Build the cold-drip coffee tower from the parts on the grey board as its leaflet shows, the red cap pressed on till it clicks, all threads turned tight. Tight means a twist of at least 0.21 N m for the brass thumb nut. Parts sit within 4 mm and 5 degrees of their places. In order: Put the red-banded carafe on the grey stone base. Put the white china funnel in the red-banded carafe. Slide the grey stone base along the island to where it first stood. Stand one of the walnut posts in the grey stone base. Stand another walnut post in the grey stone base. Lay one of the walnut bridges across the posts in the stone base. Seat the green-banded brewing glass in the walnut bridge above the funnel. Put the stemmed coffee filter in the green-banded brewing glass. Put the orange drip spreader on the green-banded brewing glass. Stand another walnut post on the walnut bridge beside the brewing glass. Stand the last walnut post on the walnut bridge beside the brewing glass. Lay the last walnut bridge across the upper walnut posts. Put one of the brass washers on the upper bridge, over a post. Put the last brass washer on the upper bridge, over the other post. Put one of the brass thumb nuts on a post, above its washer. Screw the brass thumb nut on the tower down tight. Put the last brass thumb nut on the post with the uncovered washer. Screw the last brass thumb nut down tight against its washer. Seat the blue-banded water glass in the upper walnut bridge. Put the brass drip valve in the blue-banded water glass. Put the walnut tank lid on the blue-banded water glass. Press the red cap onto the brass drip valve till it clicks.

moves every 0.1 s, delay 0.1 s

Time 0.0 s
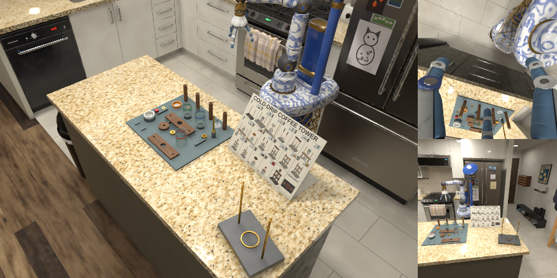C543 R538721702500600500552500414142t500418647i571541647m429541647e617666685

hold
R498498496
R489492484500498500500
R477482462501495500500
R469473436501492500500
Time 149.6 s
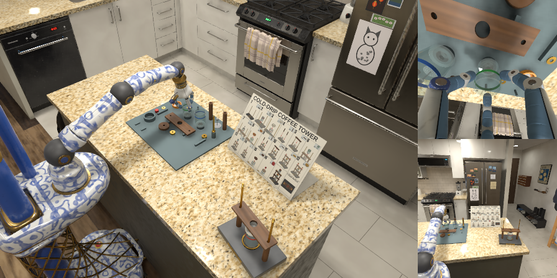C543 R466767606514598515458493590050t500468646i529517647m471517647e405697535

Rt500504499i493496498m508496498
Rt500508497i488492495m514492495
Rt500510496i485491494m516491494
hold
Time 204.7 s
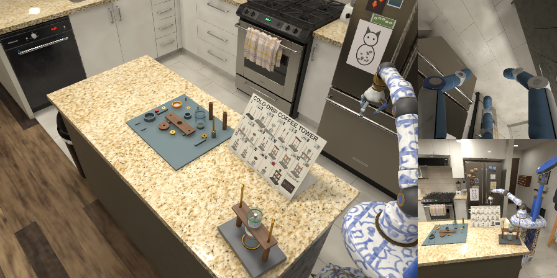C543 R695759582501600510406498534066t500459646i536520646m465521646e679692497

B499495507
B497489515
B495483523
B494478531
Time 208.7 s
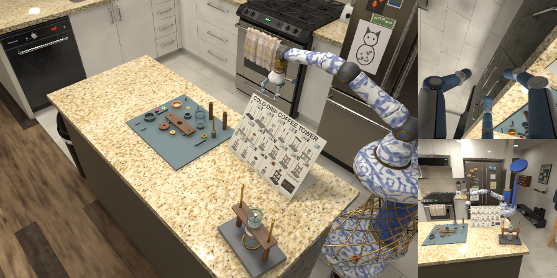C543 R577759622492599506422498438066t500459646i536520646m465521646e642692564

B527432541
B528430542
B528429543
B528429543
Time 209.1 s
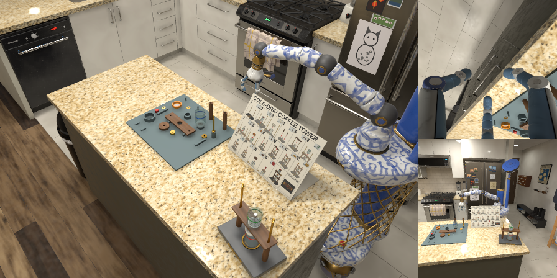C543 R550759631492599505430498429066t500459646i536520646m465521646e622692581

B528429543
B528429543
B528430542
B527432541
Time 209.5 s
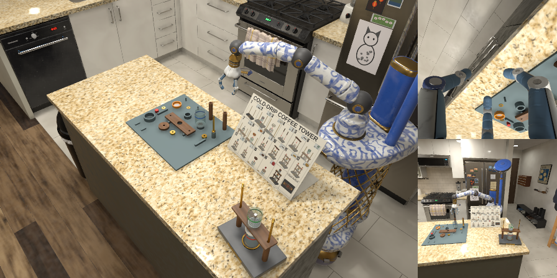C543 R524759636491599505438498422066t500459646i536520646m465521646e598692596

B526434540
B525436539
B524438537
R500500500 B522442535
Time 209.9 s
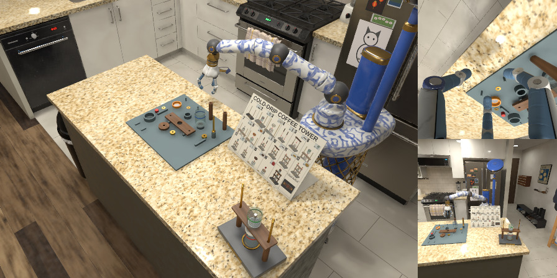C543 R492759638491599503449498414066t500459646i536520646m465521646e573692607

B521446533
B519450530
B518454528
B516459525
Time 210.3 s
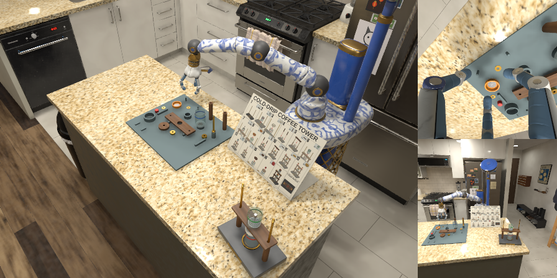C543 R469759637490600502457498410066t500459646i536520646m465521646e553692614

B513464522
B511470518
B509475515
B507481511
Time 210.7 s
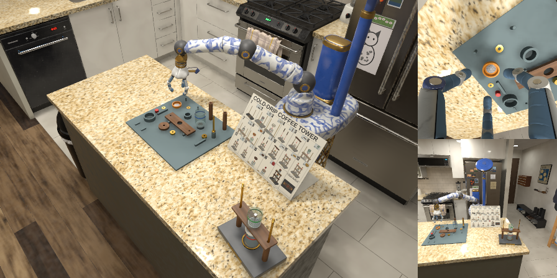C543 R453759635490600502463498407066t500459646i536520646m465521646e539692617

B505487508
B503493504
hold
hold
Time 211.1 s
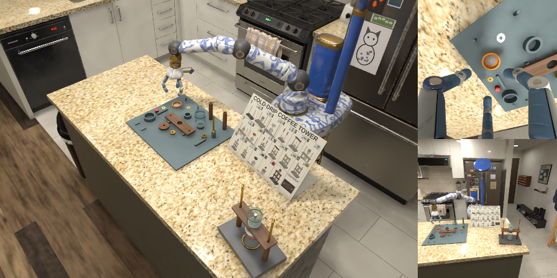C543 R447759634490600501466498406066t500459646i536520646m465521646e533692618

hold
R503512498
R506524497500501500500
R508528497
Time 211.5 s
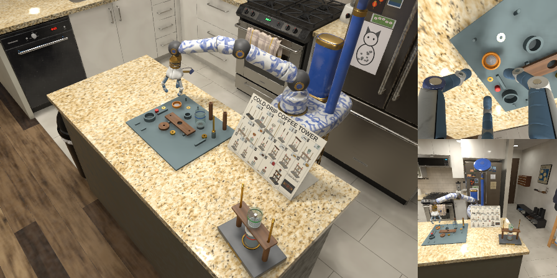C543 R447761634490600501466498406066t500459646i536520646m465521646e533692618

R507525497
R504516498
hold
hold
